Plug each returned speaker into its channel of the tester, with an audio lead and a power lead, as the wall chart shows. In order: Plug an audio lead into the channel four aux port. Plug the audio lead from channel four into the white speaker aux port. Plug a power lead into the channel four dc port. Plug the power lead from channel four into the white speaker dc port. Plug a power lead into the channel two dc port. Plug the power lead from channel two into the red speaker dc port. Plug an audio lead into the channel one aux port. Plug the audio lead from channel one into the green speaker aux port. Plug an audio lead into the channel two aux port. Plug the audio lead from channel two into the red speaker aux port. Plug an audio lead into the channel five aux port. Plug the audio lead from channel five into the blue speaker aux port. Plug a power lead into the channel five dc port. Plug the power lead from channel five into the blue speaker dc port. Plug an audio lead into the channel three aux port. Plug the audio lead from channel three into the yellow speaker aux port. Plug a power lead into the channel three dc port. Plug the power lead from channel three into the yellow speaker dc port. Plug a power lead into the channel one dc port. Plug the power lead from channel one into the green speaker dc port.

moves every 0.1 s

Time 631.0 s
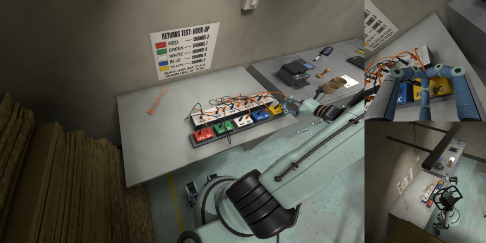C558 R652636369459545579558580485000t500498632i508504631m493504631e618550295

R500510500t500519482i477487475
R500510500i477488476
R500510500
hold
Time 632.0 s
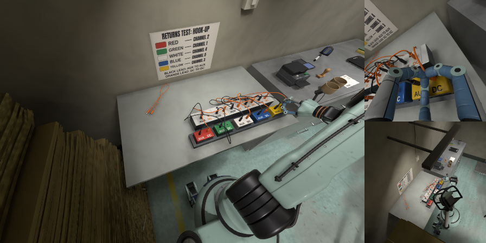C558 R652637369459546579558580484000t500497631i508503631m493503631e618551295

Rt500477503i516511502m483511502
Rt500475504i517513503m483512503
Rt500486502i513510502m489507502
Rt500495500i505503501
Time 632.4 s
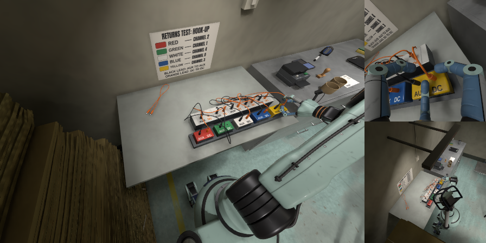C558 R652637369459545579558580484041t500470634i526515632m478513632e618551295

R501500499t500501499i500500501
R503495496i498499500m497502501
R505489491t500501499i498499500
R506481488m499501501
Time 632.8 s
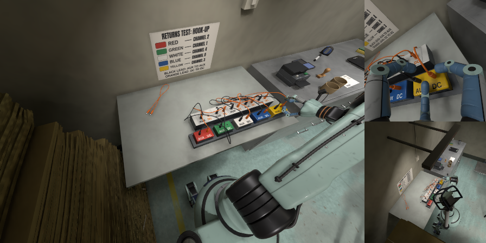C558 R653635367459545579558580484041t500472633i525514633m475514633e618550294

R507474487
R506466488m501500500
R506460491
R503458495
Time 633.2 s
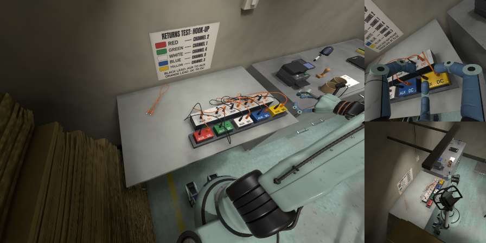C558 R656619362459546579558580484040t500472633i524514633m476514633e615542289

R501461498
R501465500
R501473500
R500484500
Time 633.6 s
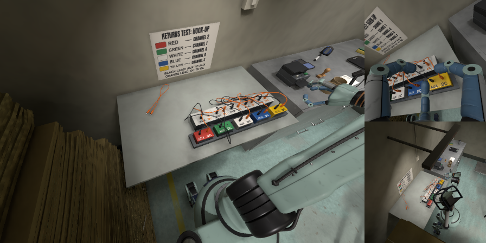C558 R656606361459546579558580484040t500472633i524514633m476514633e611536286

hold
hold
hold
B498503500
B491509500
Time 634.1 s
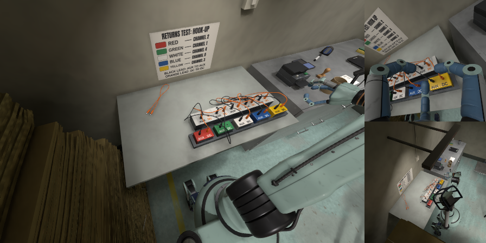C558 R656605361458545579558580484040t500472633i524514633m476514633e610536286

B482517500
B476523500
B476524500
B481519500
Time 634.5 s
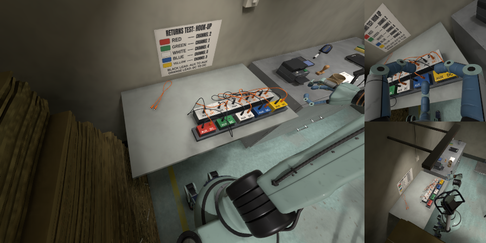C557 R656604361458545579558580484040t500472633i524514633m476514633e611536287

B490510500
hold
hold
hold
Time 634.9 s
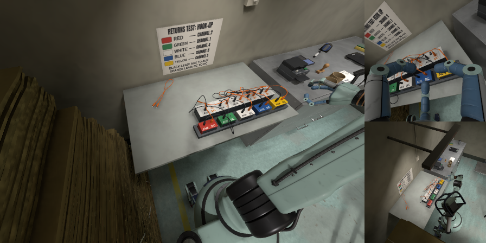C558 R656605361459545579558580484040t500472633i524514633m476514633e610536286

hold
hold
hold
hold
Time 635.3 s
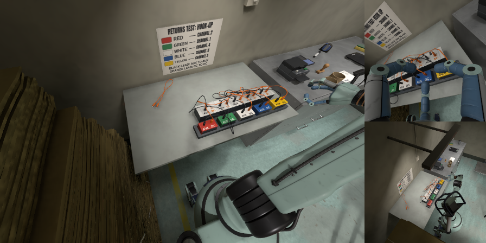C558 R656605361459545579558580484040t500472633i524514633m476514633e610536286

R489500501499500501500
R478500502497499501500
R469499504494498502500
R464499504491498504500
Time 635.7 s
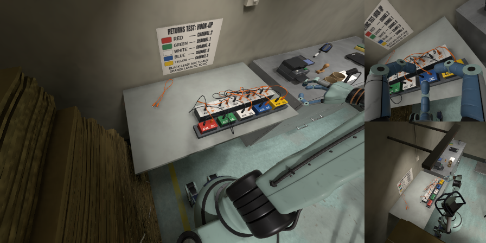C558 R648605362457548576556580481040t500472633i524514633m476514633e605532287

R457499505489498504500
R453499506488497504500
R449499506488495503500
R449499506488495502500
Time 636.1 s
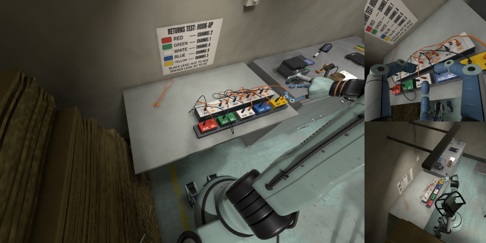C558 R628605364451557566553580470040t500472633i524514633m476514633e593525289

R449499507488495502500
R449498507488494501500
R449499507489494499500
R449499506490493498500
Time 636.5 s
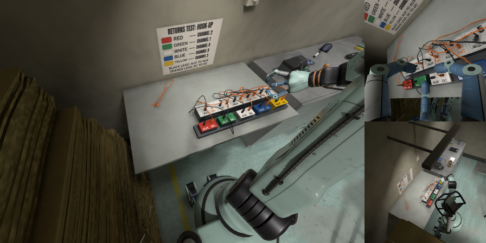C558 R605605367446567551555574461040t500472633i524514633m476514633e580519290

R448499506490493498500
R448499507491493498500
R448499507492493497500
R448499507492492496500
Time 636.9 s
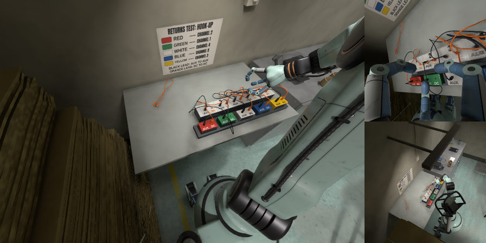C558 R585605369444574537561567458040t500472633i524514633m476514633e569516290

R448499506493492496500
R449500506494492496500
R449500506495492495500
R448500507496492495500
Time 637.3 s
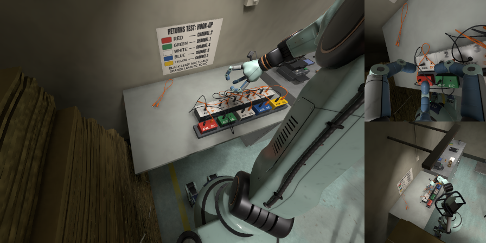C558 R560605372446582521571557459040t500472633i524514633m476514633e560515290

R447500507497492495500
R448501506497493495500
R448502506498493495500
R447502506499493495500
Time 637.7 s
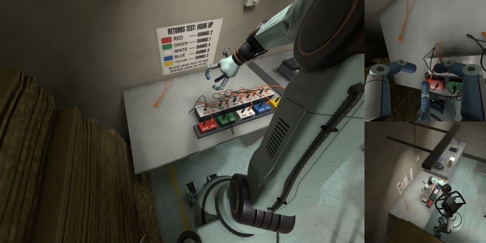C558 R538606375452587511580549465040t500472633i524514633m476514633e553515291

R447503506499493495500
R447503506500493495500
R448504505500494496500
R448505505501495496500
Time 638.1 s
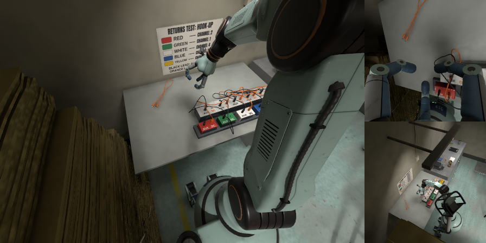C558 R515607377458591505587542473040t500472633i524514633m476514633e546517294

R448506505501495496500
R448507505502496496500
R449509505502496497500
R449510505503497497500
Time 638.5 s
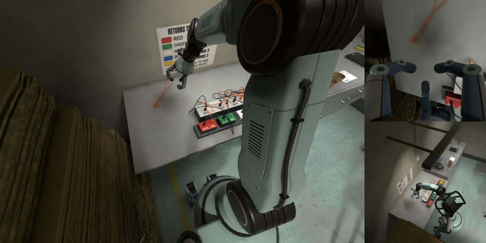C558 R493611379464593504591537480040t500472633i524514633m476514633e537521299

R450512505503498497500
R451515504503498498500
R455523504502499497500
R461530504501501497500
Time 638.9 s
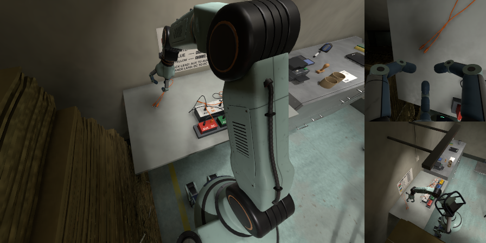C558 R472618382469595507593532484040t500472633i524514633m476514633e527528305

R473538503499503496500
R483543501498504495500
R489540501498504495500
R493535500499503496500
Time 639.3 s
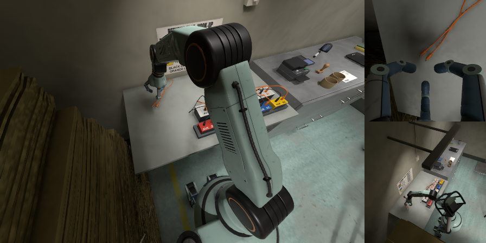C558 R464635383476597505594525478040t500472633i524514633m476514633e518538312

R496529500500502497500
R498522500
R499512500
R500505500500500500500
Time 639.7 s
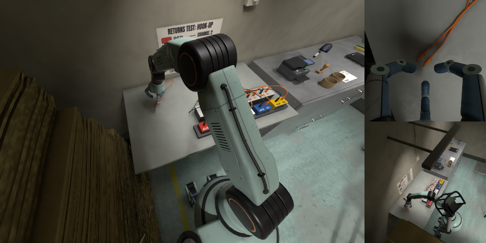C558 R462644383479598505595522476040t500472633i524514633m476514633e515542315

hold
hold
hold
hold
R502507503t500505500i496497500m505497500
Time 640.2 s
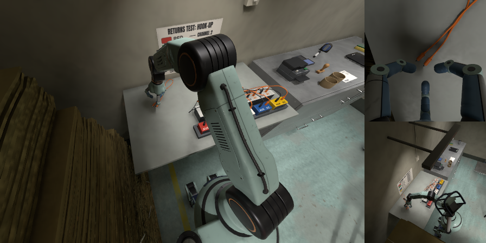C558 R462645383479598505595522476040t500472633i524514633m476514633e515543315

R503514506500500501500
R503520509t500505500i495497500
R502522510500501501500t500503500i496498500m504497500
R502522509501501501500t500503500
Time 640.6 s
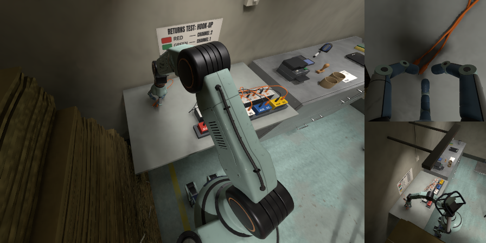C558 R464654387477597505594523476028t500478633i519511633m481511633e515548318

R503521506501500501500t500500499i499500500m501499500
R502518504t500504498i493496496m507496496
R501515503t500501500i499499500m501500500
R500512501t500504498i494496496m507496496
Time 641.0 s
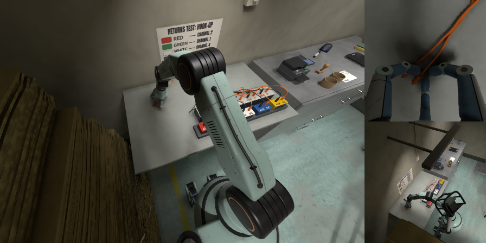C558 R464660389477597506594524476020t500480631i515509631m485508631e514553321

R500509500t500500501i503501501m497502501
Ri503502502m497502502
Rm494504504
Ri505504504
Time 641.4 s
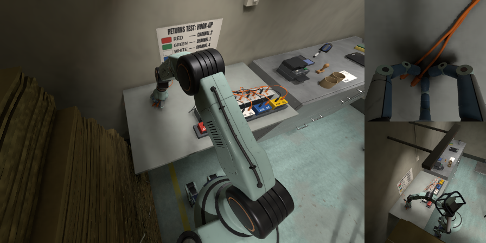C558 R464662389477597506594524476018t500481632i514508630m486508630e514553322

Ri506504505m493504505
Ri506504505m493505505
R500504500i506505505m493505505
R500506500i507505505m493505505
